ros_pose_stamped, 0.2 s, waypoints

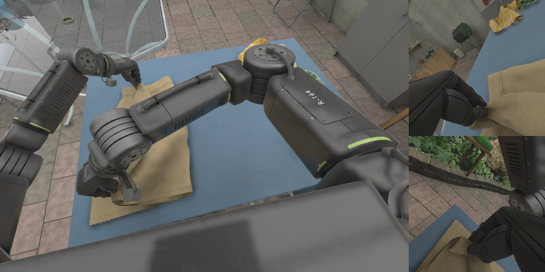R 254 177 918, -1 -1 -100, -7 100 -1, 0, tips 12 32 104, 18 43 106, 4 45 105, -11 39 102, -23 40 92. L 652 122 870, 12 -12 -99, -68 71 -17, 0, tips 13 -31 105, 18 -43 106, 3 -40 105, -11 -38 102, -24 -40 92. Base. Head -12 60. Camera 119 -12 1332, 49 -10 -87, -21 -98 0
right_pose: {position: {x: 0.2541, y: 0.1766, z: 0.9182}, orientation: {x: 0.037, y: -0.999, z: 0.003, w: 0.004}}
right_gripper: {position: 0.0000}
right_thumb: {thumb_x: 0.0115, thumb_y: 0.0315, thumb_z: 0.1044}
right_index: {index_x: 0.0182, index_y: 0.0432, index_z: 0.1058}
right_middle: {middle_x: 0.0037, middle_y: 0.0446, middle_z: 0.1055}
right_ring: {ring_x: -0.0108, ring_y: 0.0391, ring_z: 0.1023}
right_little: {little_x: -0.0228, little_y: 0.0400, little_z: 0.0916}
left_pose: {position: {x: 0.6520, y: 0.1221, z: 0.8700}, orientation: {x: -0.371, y: 0.925, z: -0.079, w: 0.031}}
left_gripper: {position: 0.0000}
left_thumb: {thumb_x: 0.0131, thumb_y: -0.0314, thumb_z: 0.1048}
left_index: {index_x: 0.0182, index_y: -0.0426, index_z: 0.1057}
left_middle: {middle_x: 0.0033, middle_y: -0.0405, middle_z: 0.1050}
left_ring: {ring_x: -0.0108, ring_y: -0.0385, ring_z: 0.1025}
left_little: {little_x: -0.0236, little_y: -0.0401, little_z: 0.0916}
base: {forward: 0.0000, left: 0.0000, turn_left: 0.000}
head: {pan: -0.208, tilt: 1.049}

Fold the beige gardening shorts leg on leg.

right_pose: {position: {x: 0.2530, y: 0.1915, z: 0.8906}, orientation: {x: 0.031, y: -1.000, z: 0.001, w: 0.000}}
right_thumb: {thumb_x: 0.0191, thumb_y: 0.0738, thumb_z: 0.0754}
right_index: {index_x: 0.0148, index_y: 0.0185, index_z: 0.0913}
right_middle: {middle_x: 0.0040, middle_y: 0.0314, middle_z: 0.0989}
right_ring: {ring_x: -0.0105, ring_y: 0.0385, ring_z: 0.1026}
right_little: {little_x: -0.0226, little_y: 0.0405, little_z: 0.0916}
left_pose: {position: {x: 0.6517, y: 0.1304, z: 0.8590}, orientation: {x: -0.366, y: 0.926, z: -0.086, w: 0.033}}
left_thumb: {thumb_x: 0.0198, thumb_y: -0.0734, thumb_z: 0.0763}
left_index: {index_x: 0.0142, index_y: -0.0155, index_z: 0.0896}
left_middle: {middle_x: 0.0046, middle_y: -0.0286, middle_z: 0.0978}
left_ring: {ring_x: -0.0106, ring_y: -0.0378, ring_z: 0.1017}
left_little: {little_x: -0.0235, little_y: -0.0401, little_z: 0.0916}
head: {pan: -0.211, tilt: 1.047}
